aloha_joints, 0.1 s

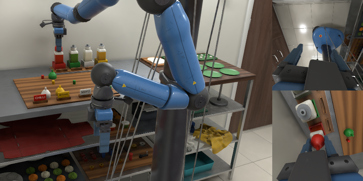R joints 71 55 35 0 -90 108, 287 -817 138, 0 0 -100, -2 100 0, 42. L joints 0 -33 145 0 -112 0, 222 216 114, 0 0 -100, 0 -100 0, 94. Torso joints 753. Base. Camera 405 1133 673, -28 -88 -38, -96 27 7
[0.002, -0.577, 2.533, 0.000, -1.955, -0.002, 1.00, 1.238, 0.957, 0.616, -0.003, -1.571, 1.884, 0.45, 0.753, 0.000, 0.000, 0.000]

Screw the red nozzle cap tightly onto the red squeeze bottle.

[0.002, -0.577, 2.533, 0.000, -1.955, -0.002, 1.00, 1.238, 0.960, 0.610, -0.003, -1.569, 1.823, 0.62, 0.753, 0.000, 0.000, 0.000]
